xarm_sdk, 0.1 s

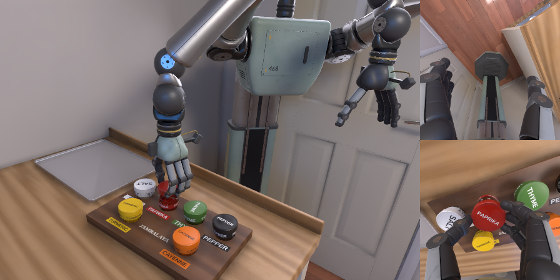R 433 -456 94, 1 0 -100, 88 48 1, 55, tips 0 -39 145, 23 26 146, 0 34 146, -23 25 146. L 482 58 275, 0 0 -100, 0 -100 0, 126, tips 0 76 145, 23 -74 147, 0 -74 147, -23 -74 147. Base. Camera 1079 -522 502, -89 23 -39, 23 97 5
right.set_servo_cartesian([432.7, -455.6, 93.6, 179.6, 0.5, 118.7])
right.set_gripper_position(369)
right.move_thumb(0.0, -38.8, 144.6)
right.move_index(23.0, 25.9, 146.3)
right.move_middle(0.0, 33.7, 146.3)
right.move_ring(-23.0, 24.9, 146.3)
left.set_servo_cartesian([481.6, 58.4, 274.8, -180.0, 0.1, 0.0])
left.set_gripper_position(850)
left.move_thumb(0.0, 75.8, 144.9)
left.move_index(23.0, -74.1, 146.5)
left.move_middle(0.0, -74.1, 146.5)
left.move_ring(-23.0, -74.1, 146.5)
base.move(0.0, 0.0, 0.0)

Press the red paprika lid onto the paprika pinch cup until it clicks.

right.set_servo_cartesian([432.5, -456.4, 80.1, 179.2, 0.1, 118.2])
right.set_gripper_position(269)
right.move_thumb(0.0, -26.1, 142.6)
right.move_index(23.0, 19.4, 145.2)
right.move_middle(0.0, 26.3, 145.2)
right.move_ring(-23.0, 18.4, 145.1)
left.set_servo_cartesian([481.9, 57.0, 274.6, -179.9, 0.1, 0.0])
base.move(0.0, 0.1, 0.0)
